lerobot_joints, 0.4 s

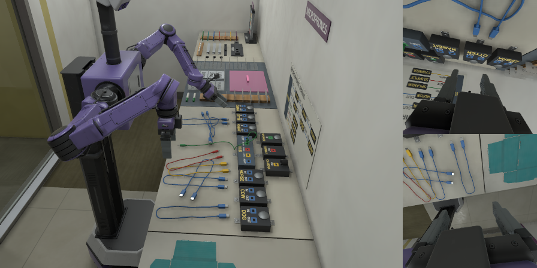R joints 78 98 129 120 -15 -147 85, 346 -429 330, 0 0 -100, 0 -100 0, 94. L joints 126 63 30 128 10 56 82, 536 273 140, 76 1 -65, -2 100 0, 49. Torso joints 767. Base. Camera 508 -1311 951, -5 84 -54, 100 6 0
{"right_j1.pos": 77.9, "right_j2.pos": 97.9, "right_j3.pos": 129.1, "right_j4.pos": 120.1, "right_j5.pos": -14.9, "right_j6.pos": -146.9, "right_j7.pos": 85.1, "right_grip.pos": 100, "left_j1.pos": 125.9, "left_j2.pos": 63.4, "left_j3.pos": 30.4, "left_j4.pos": 128.4, "left_j5.pos": 10.5, "left_j6.pos": 56.4, "left_j7.pos": 81.7, "left_grip.pos": 52, "t1.pos": 767.1, "forward.pos": 0.0, "left.pos": 0.0, "turn_left.pos": 0.0}

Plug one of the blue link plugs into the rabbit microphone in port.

{"right_j1.pos": 78.0, "right_j2.pos": 98.0, "right_j3.pos": 129.0, "right_j4.pos": 120.1, "right_j5.pos": -14.9, "right_j6.pos": -146.9, "right_j7.pos": 85.0, "right_grip.pos": 100, "left_j1.pos": 112.4, "left_j2.pos": 59.3, "left_j3.pos": 33.0, "left_j4.pos": 122.8, "left_j5.pos": -1.8, "left_j6.pos": 55.7, "left_j7.pos": 92.5, "left_grip.pos": 52, "t1.pos": 767.1, "forward.pos": 0.0, "left.pos": 0.0, "turn_left.pos": 0.0}
